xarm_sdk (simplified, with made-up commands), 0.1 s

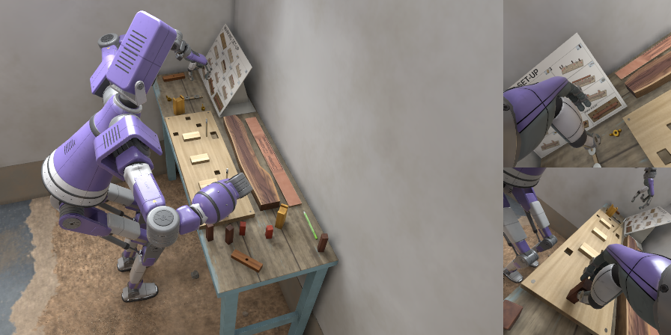R 371 -296 869, 0 -1 -100, -6 100 -1, 17, tips 16 30 124, 23 62 125, 6 62 125, -10 43 56. L 453 374 971, 0 0 -100, -100 0 0, 54, tips 15 -12 124, 24 -81 125, 6 -81 125, -10 -40 66. Base. Camera 56 -1259 2107, 28 64 -72, 94 -33 7
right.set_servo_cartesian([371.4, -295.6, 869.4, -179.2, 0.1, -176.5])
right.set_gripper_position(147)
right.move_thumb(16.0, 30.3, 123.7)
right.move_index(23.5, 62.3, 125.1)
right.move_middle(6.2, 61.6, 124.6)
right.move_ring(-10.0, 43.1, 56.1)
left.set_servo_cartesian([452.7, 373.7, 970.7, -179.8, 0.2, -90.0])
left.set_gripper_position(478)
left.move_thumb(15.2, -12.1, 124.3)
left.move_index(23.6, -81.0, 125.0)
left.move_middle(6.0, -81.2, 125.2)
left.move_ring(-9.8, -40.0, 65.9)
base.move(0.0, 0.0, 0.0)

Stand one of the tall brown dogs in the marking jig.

right.set_servo_cartesian([372.6, -296.3, 867.6, -179.1, 0.1, -175.6])
right.set_gripper_position(15)
right.move_thumb(16.1, 50.4, 117.3)
right.move_index(21.8, 53.1, 121.7)
right.move_middle(5.7, 52.1, 120.5)
right.move_ring(-10.0, 43.2, 56.1)
left.move_index(23.6, -81.2, 125.1)
left.move_ring(-9.8, -40.2, 65.4)
base.move(-0.1, -0.1, 0.0)
